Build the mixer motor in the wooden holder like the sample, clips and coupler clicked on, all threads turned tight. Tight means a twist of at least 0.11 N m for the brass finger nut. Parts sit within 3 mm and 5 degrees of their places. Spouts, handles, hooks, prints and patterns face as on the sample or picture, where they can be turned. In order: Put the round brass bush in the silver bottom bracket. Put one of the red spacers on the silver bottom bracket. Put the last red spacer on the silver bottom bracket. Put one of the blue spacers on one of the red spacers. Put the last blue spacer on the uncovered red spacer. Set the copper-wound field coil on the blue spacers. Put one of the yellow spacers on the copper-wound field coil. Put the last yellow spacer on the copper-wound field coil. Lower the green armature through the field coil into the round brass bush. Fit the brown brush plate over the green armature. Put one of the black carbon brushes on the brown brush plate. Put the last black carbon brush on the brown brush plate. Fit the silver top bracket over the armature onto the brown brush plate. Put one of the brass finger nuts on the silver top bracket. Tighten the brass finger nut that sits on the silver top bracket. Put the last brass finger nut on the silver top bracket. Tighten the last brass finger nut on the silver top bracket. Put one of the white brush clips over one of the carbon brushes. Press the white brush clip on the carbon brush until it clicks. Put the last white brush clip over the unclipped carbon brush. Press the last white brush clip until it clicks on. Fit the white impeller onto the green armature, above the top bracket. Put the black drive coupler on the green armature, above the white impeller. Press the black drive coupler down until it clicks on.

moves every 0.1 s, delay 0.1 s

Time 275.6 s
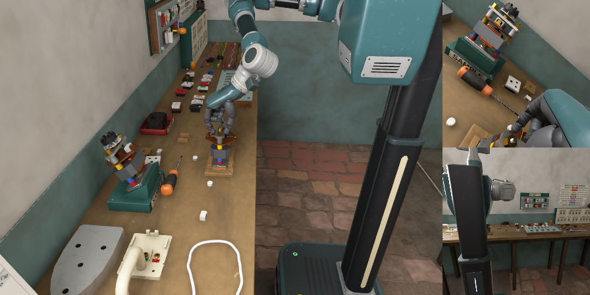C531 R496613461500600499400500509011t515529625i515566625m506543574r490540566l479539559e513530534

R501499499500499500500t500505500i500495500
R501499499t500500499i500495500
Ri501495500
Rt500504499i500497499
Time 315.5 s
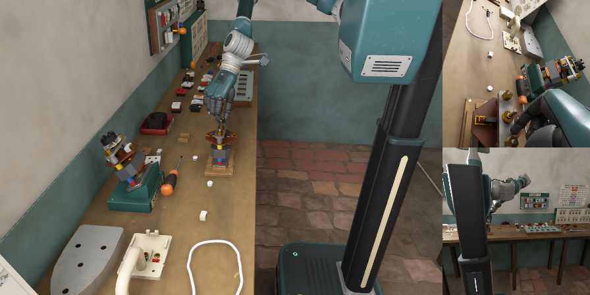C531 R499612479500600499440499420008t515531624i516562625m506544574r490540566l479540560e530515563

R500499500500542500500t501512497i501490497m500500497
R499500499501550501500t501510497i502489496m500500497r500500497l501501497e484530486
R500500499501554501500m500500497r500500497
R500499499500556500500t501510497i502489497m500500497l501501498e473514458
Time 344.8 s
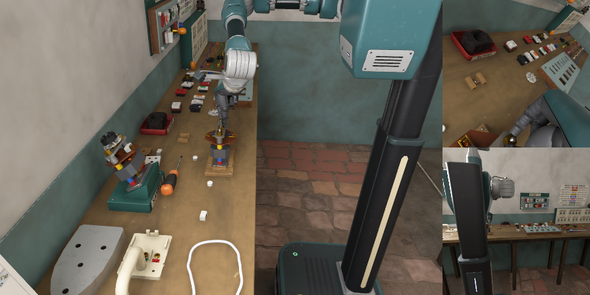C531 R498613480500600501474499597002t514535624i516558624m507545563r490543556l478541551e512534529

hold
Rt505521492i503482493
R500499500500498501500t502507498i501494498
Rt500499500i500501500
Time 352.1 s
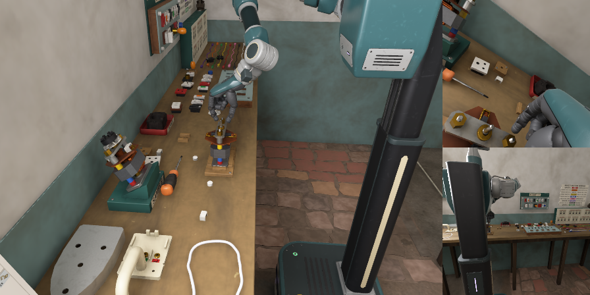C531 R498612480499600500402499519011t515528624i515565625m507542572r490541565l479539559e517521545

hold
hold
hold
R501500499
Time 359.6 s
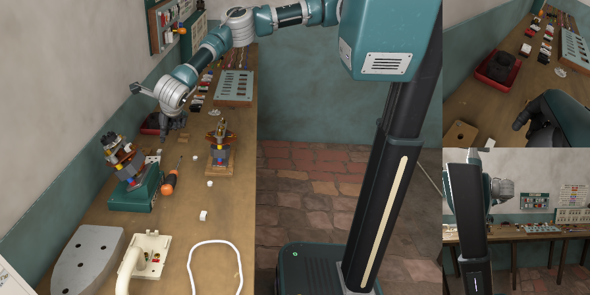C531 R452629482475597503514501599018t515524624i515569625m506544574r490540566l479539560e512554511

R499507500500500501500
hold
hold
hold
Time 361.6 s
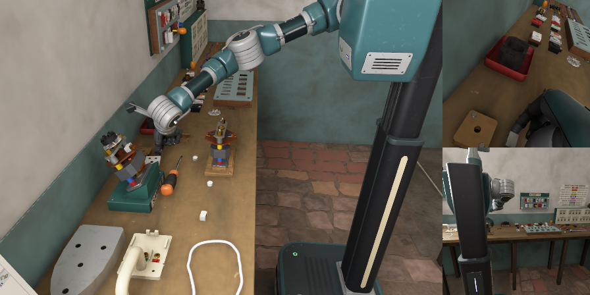C531 R447642482474596504516501599009t515529624i515564625m506543574r490540566l478539559e517568503

hold
Ri501492498m500500497r500500497
Rt501508498m500500497r500500497l501500498
Rm500500497l501501498
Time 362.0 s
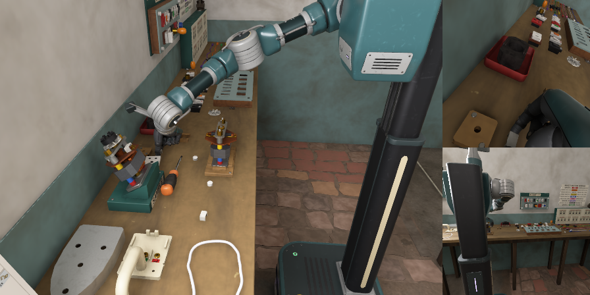C531 R447642482474596504516501599008t515531624i515562625m506544570r490540562l479539556e517568503

Rm500500497r500500497l500500498
Rm500500497r500500497l500500498
hold
Rm500500497r500501498l500501498
hold
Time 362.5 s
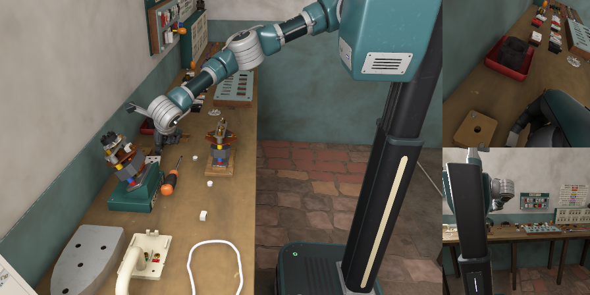C531 R447642482474596504516501599007t515531624i515562625m507544566r490540558l479540553e517568503

hold
R501492500m500501498r499501499l500501499e497500505
R502482500
R507470499
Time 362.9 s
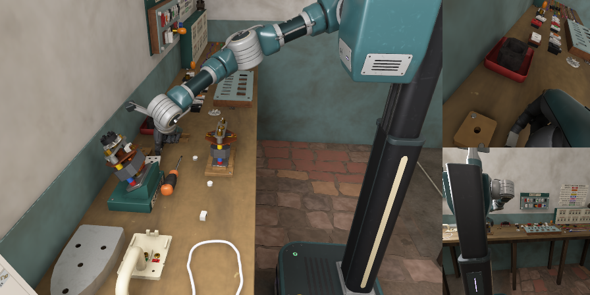C531 R447640482474596504516501599008t515531624i515562625m507544563r490541557l478541551e516568504

R514461496r500501499
R522458494
R529459492500499500500e494478522
R535463490e494471518
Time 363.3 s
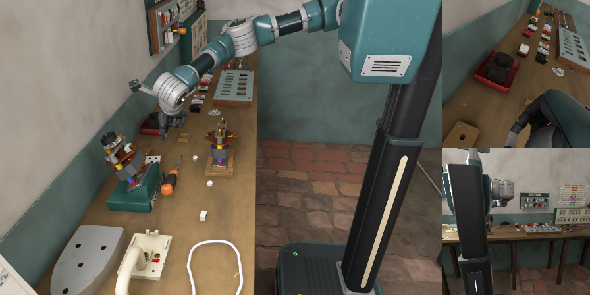C531 R454624481473596503515501599008t515531624i515562625m507545563r490542556l478542551e513561514

R539467490500499499500e494464513
R542472491500499499500e495461509
R545476491e497459505
R547479491
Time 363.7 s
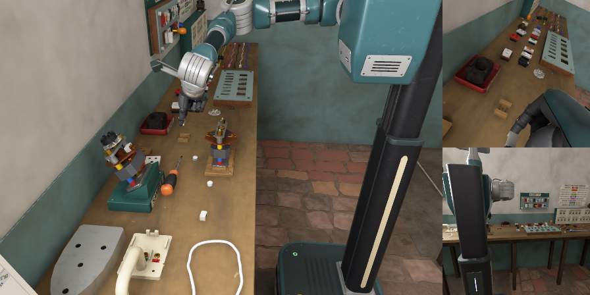C531 R471610476473596502513501599008t515531624i515562625m507545563r490542556l478542551e511546521

R548480491500500499500
R548482491500499499500
R548485492
R547496492
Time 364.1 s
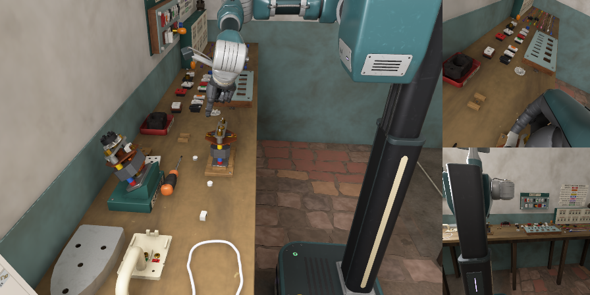C531 R491602473473596502512502599008t515531624i515562625m507545563r490542556l478542551e511538523

R543510492
R528524494
R512532497
R503528498
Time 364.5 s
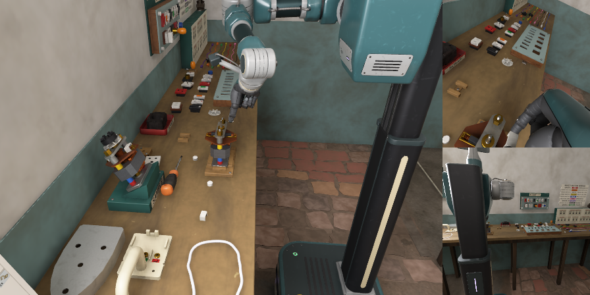C531 R505608471473596502512501599008t515531624i515562625m507545563r490542556l478542551e510541520

R501518499
R501508499
R501502499
hold
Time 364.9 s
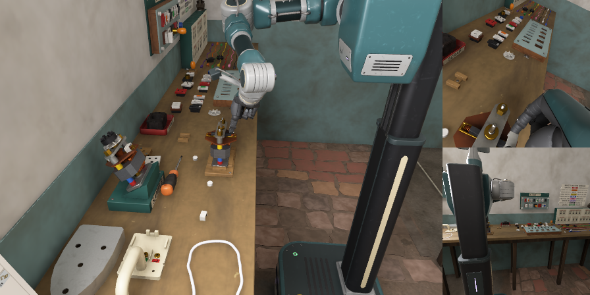C531 R506615470474596502512501599008t515531624i515562625m507545563r490542556l478542551e511546519

hold
R501501500
R501502499500500501500e500497497
R501503499501501502500e499493495
R501505499e499494495
R501506499500500500500e499495498
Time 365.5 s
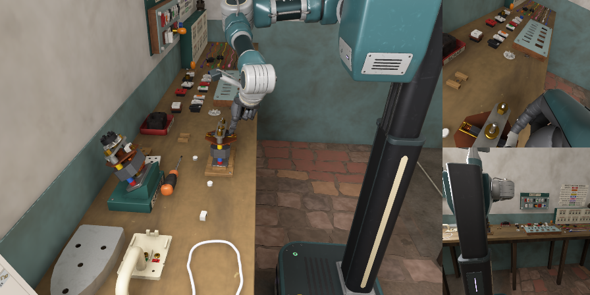C531 R506616470472596503513501599008t515531624i515562625m507545563r490542556l478542551e511545517

R500505499e500497496
R501505499e500497496
R501504500e500497496
R501503500e500499498
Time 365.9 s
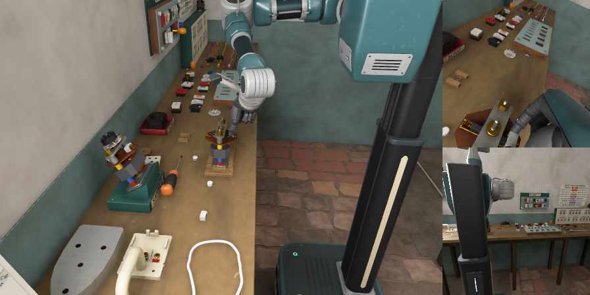C531 R505618470472596503513501599008t515531624i515562625m507545563r490542556l478542551e510543516

R501500499e500500500
Re500501501
hold
hold
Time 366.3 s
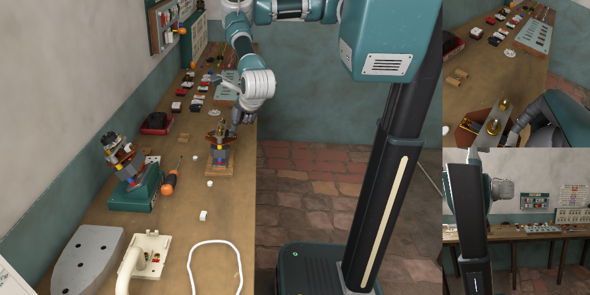C531 R505619470472596502513501599008t515531624i515562625m507545563r490542556l478542551e510543515

R501499500
hold
Rt500506499i501495499
Rt500502500i500498500
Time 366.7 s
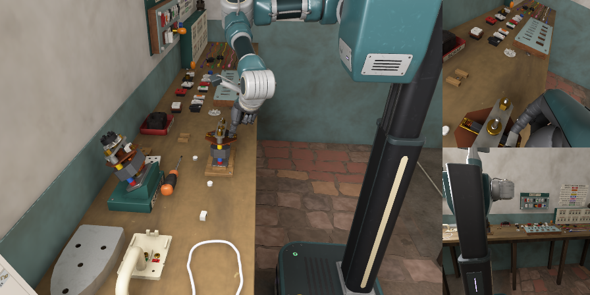C531 R505619470472596502513501599008t515531624i515562625m507545563r490542556l478542551e510543516

R501499500500499500500t500499500i500501500
Ri500501500
Rt500498500i500502500
Rt500498500i500503500
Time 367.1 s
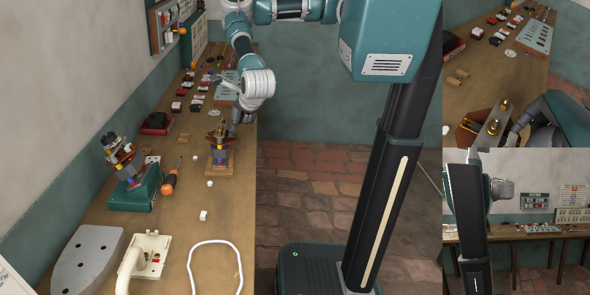C531 R505618470472596502512501599010t515529624i515564625m507545563r490542556l478542551e510542516

Rt500497500i500503500
R501500499m500499502r500499502l500499501
R501499499t500498500i500502500m500499506r500499504
R501493500501500500500m500499508l501498505e500492497
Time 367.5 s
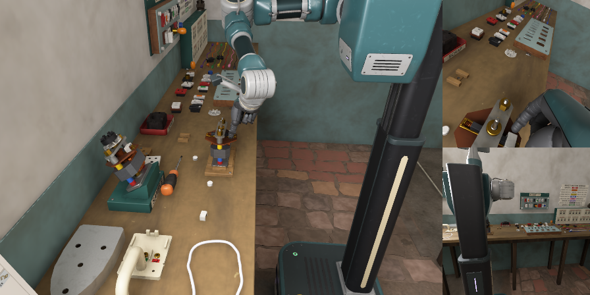C531 R505618470472596502512501599015t515526624i515567625m507544563r490542557l478541551e510542516

R501488502m500499507r500499506l501499504e499483501
R501489509m500500505e499482505
R502494515r500499505l500500502
R501499514r500500502
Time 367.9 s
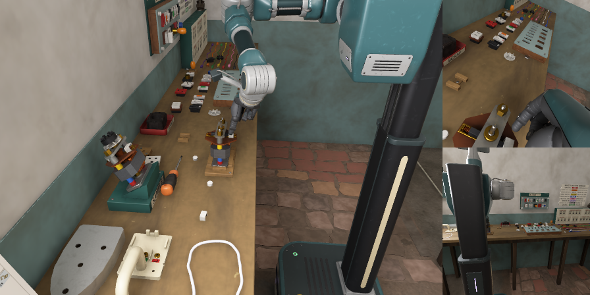C531 R506615472473596503512500599015t515525624i515568625m507543572r490540563l479540556e510537516

R502506509m500501502r500500502l500500502
R501506504
R501506500l500500502
R501508499
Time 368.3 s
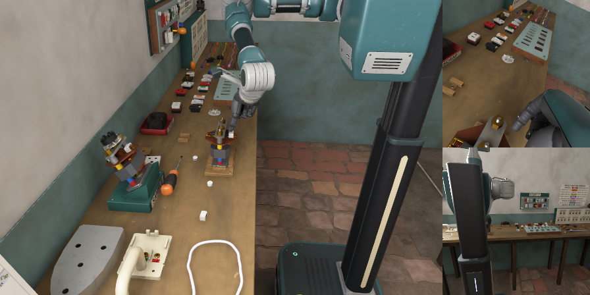C531 R506616477472596503512501599016t515525624i515568625m507544574r490540566l478540558e510536520

R500511499t499499500
R500512500
R500513501t498497501
R500513501t498496502
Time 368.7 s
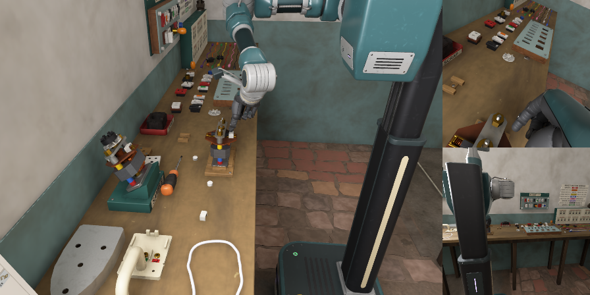C531 R506616476472596502512502599014t516527623i515568625m507544574r490540566l478540559e510537520

R499513501502501499500t497495502
R499513501
Rt496494502
R499512501t496493502
R500507500501500499500
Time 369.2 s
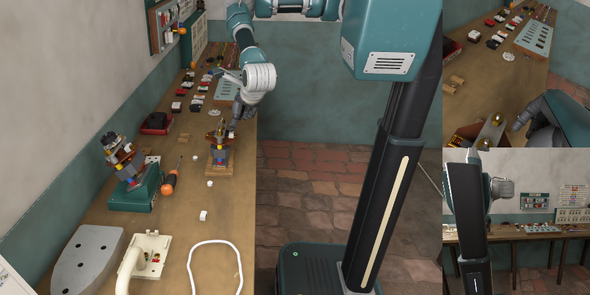C531 R506616476471596501512503599014t517528623i515568625m507544574r490540566l478540559e510537520

R501500499500500500500t495492502
R501493499t495492502
R499485498501501498500
R493478499501501493500t500501500e501481504
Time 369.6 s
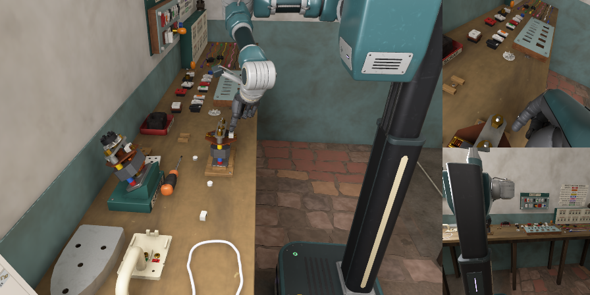C531 R506615476472596500512504599020t513522625i515568625m507544574r490540566l478540559e511536521

R485476500500502487500t503504499e502473504
R480478501499502483500t503505499e502480504
R478482501499502482500t502501499i500502500e502489506
R478486502498503482500e501492499
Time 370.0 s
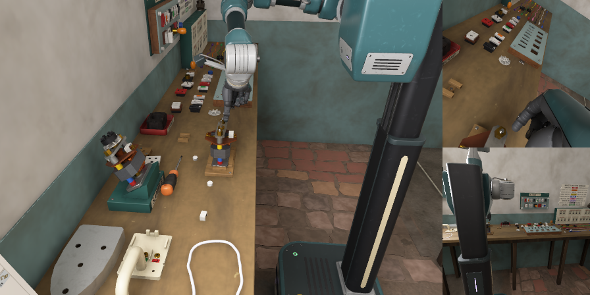C531 R501606476488599500515502599018t514524625i515568625m507544574r490540566l478540559e511528523

R479486501498503483500e501491496
R481486501498502484500e500494493
R485489501498501486500e500496492
R489492500498501491500e500495492
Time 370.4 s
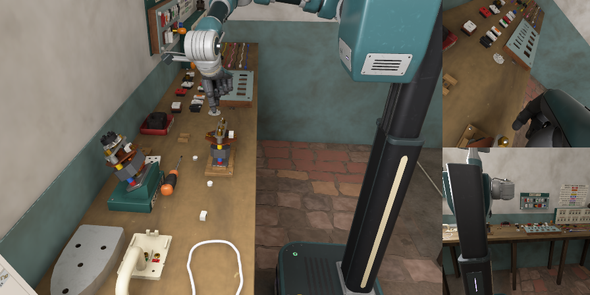C531 R492600477515599497519500598019t515523624i515570625m507544575r490540566l478540559e512524522

R493495500499501495500e500495492
R497498500500500497500e500499495
hold
hold
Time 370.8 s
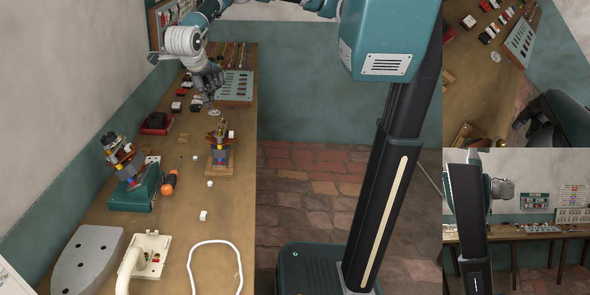C531 R489597478525597495520500598019t515523624i515570625m507544575r490540566l478540559e512522520

hold
B500502500
B500510500
B500521500
B500533499
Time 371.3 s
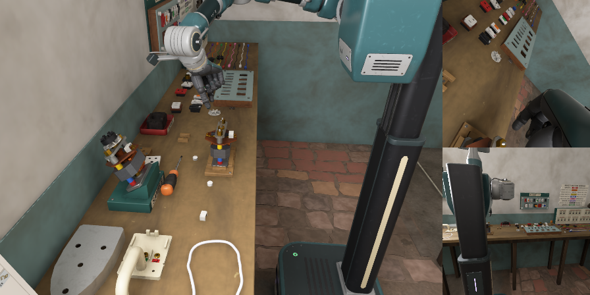C531 R489597477525597494520501598019t515523624i515570625m507544575r490540566l478540559e512522518

B500543500
B500550500
B499556499
B499559499
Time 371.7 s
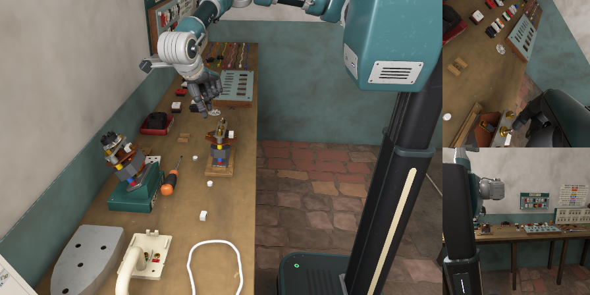C531 R487597459525597495520500598019t515523624i515570625m507544575r490540566l478540559e510523500

B499561499
B500561499
B500559499
B500554499
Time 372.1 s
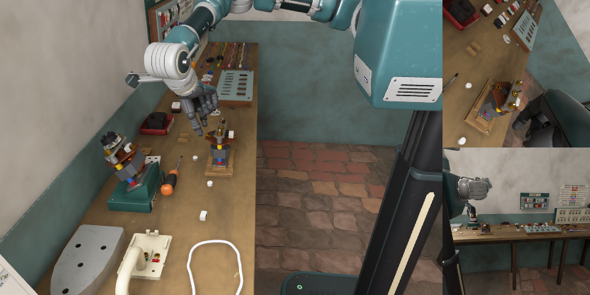C531 R485597434525597495520500598020t515523624i515570625m507544575r490540566l478540559e508522475

B499547500
B499539499
R502499501 B499530500
B500520500
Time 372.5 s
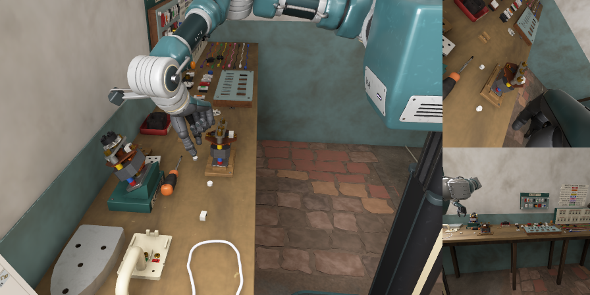C531 R483597412525597495520500598020t515523624i515570625m507544575r490540566l478540559e506522454

B500509500
hold
hold
hold
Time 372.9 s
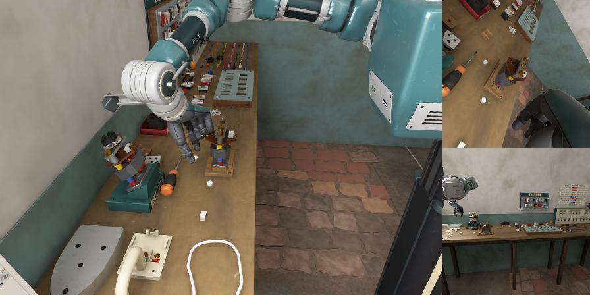C531 R483597407525597495520500598020t515523624i515570625m507544575r490540566l478540559e506522449

hold
hold
R501508498 B500500500
R501517499
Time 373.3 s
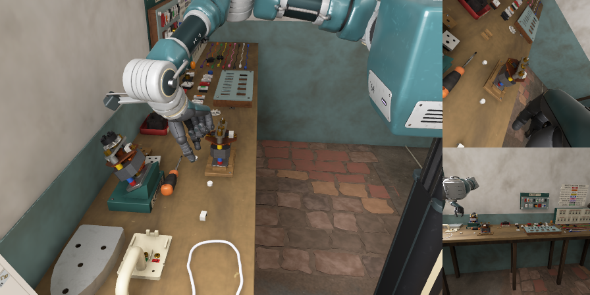C531 R483597408525597495520500598020t515523624i515570625m507544575r490540566l478540559e506522449

R501525500
R500530501
R500532500
R501532499
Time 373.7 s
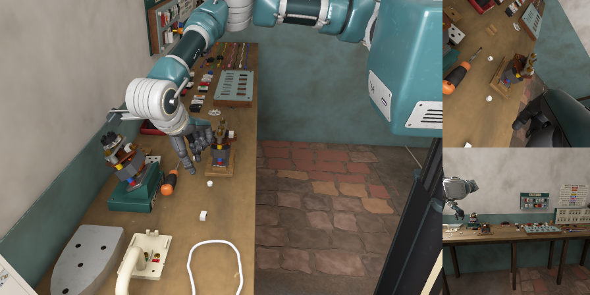C531 R483607408525597495520500598020t515523624i515570625m507544575r490540566l478540559e505529448

R501532499500499501500
R501532499
R502532499e500528496
R504530499e501529498
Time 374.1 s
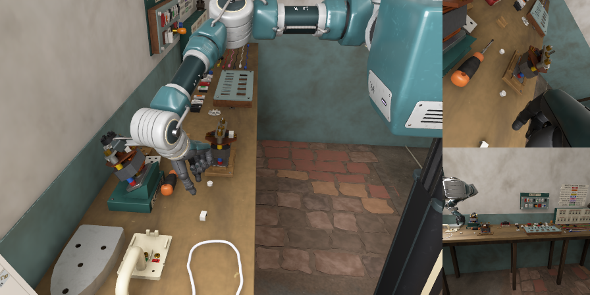C531 R482622408525597495520500598020t515523624i515570625m507544575r490540566l478540559e504537446

R504524499e502521499
R504517499e502516500
R504509499e501512500
R502502499
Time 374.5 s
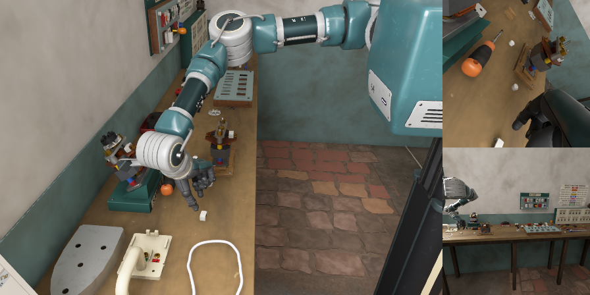C531 R484632408525597495520500598020t515523624i515570625m507544575r490540566l478540559e505547445

hold
hold
R502506499
R504512499500501500500e502514500
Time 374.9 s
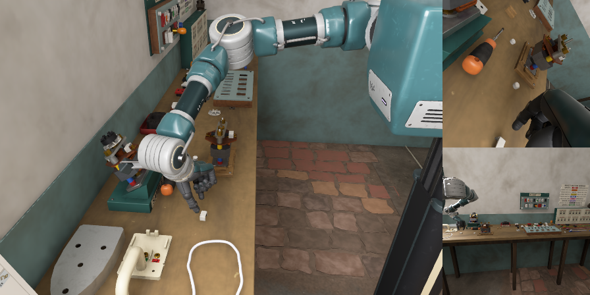C531 R484633408524597495520500598020t515523624i515570625m507544575r490540566l478540559e505548445

R506516498e503517500
R505516499t500503500i500497500e503517499
R505513499m500499499e502514497
R504510499t501508499i501493499m500500497r500500497l501500498e502510498
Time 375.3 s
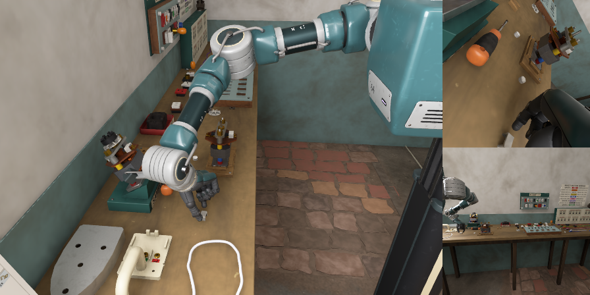C531 R485640407525597495521500598017t515524624i515569625m507544574r490540566l478540559e506554445

R503506499t500501500i500499500m499500500r500501500l501500500
Rt500504499i500495499m499500500r500500499
Rt499498500i499502500m500500502r500500501
Rt499500500i499499500
Rt500502501i500498501
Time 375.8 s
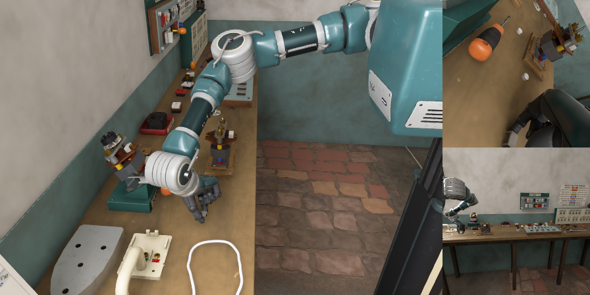C531 R486642407525597495521500598011t515529624i516565625m506544574r490540565l479540559e507557445

hold
Rt500504500i500495500
Rt500501500i500498500
Rt501505498i501494498m500500499
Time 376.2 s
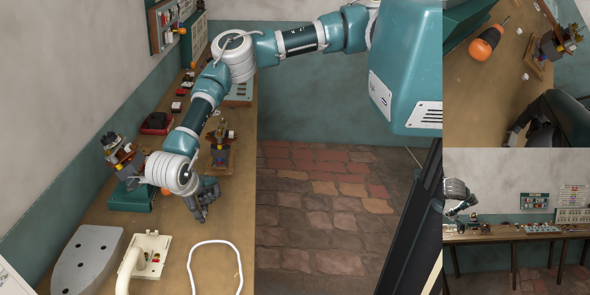C531 R486642407525597495521500598009t515530625i515563626m507544574r490540566l479540559e507557445

Rt501509497i502491497m500500497r500500497l500500497
Ri501491497
Rm500500497r500500497
Rm500500497r500500497l501500498
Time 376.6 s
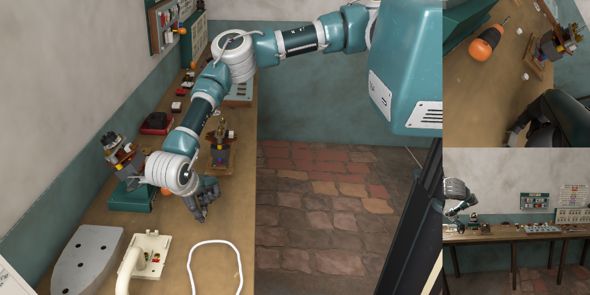C531 R486642407525597495521500598008t515530624i516562625m507544572r490540563l479540557e507557445

Rm500500497l501501498
Rm500500497r500500497l500501498
hold
R501498499m500500497r500501497l500500498
R501492499
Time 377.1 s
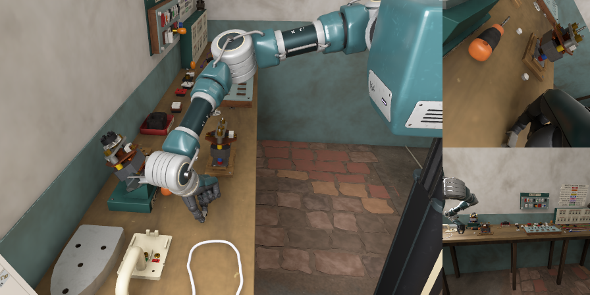C531 R486642407525597495521500598008t515530624i515562625m507544568r490540560l479541554e507557445

R500483501m500500497l500501498
R496474512m500500497r499501498
R491470524500499500500
R487472535500498500500
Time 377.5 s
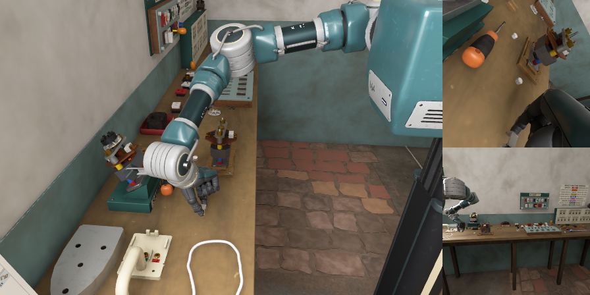C531 R485636409524597495520500598008t515530624i515562625m507544564r490541557l478541552e506552448

R485478542500498500500m500501499r500502499l500500499
R484482546500498500500
R485484547501497500500
R491483547501497500500
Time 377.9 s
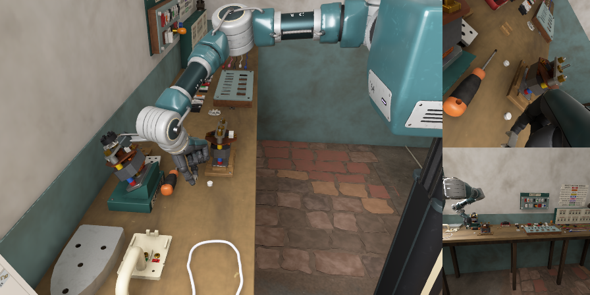C531 R479626426524597495518501598008t515530624i515562625m507545563r490543556l478542551e507544462

R499482547
R508483547500498500500
R516484546500497500500
R521483544501497500500
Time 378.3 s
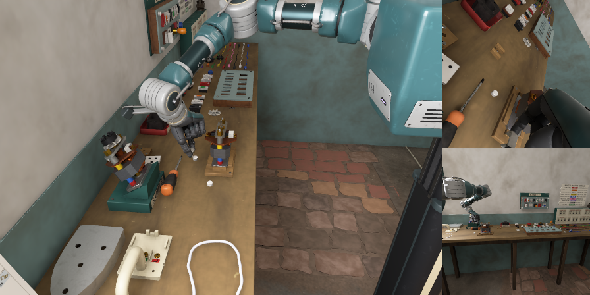C531 R478618447524597496514501599008t515530624i515562625m507545563r490543556l478542551e512537479

R523484542501498500500
R522489538501498499500
R519495532500498499500
R512503519
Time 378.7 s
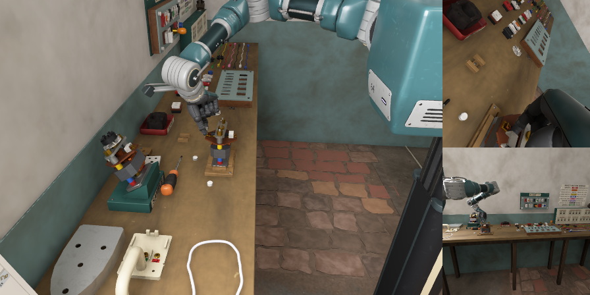C531 R487612466525597497510500599008t515530624i515562625m507545563r490543556l478542551e523531496

R505508508
R501507501501500500500
hold
hold
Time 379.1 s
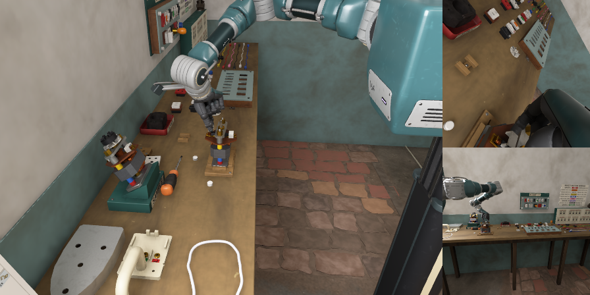C531 R490615472525597497509500600008t515530624i515562625m507545563r490543556l478542551e526531500

hold
hold
R501500498501499501500
R501501497501499502500
R501503498t499508498
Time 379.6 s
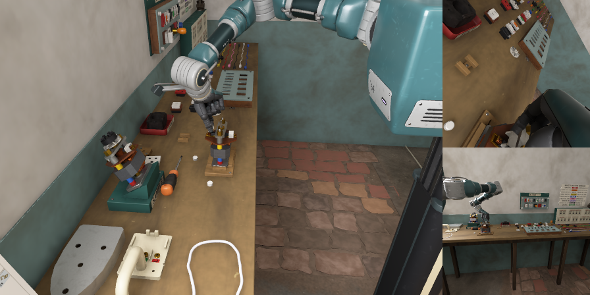C531 R490615472524597498509500600008t515530624i515562625m507545563r490543556l478542551e526531500

R501504499
R501505499
R501505499
R501505499
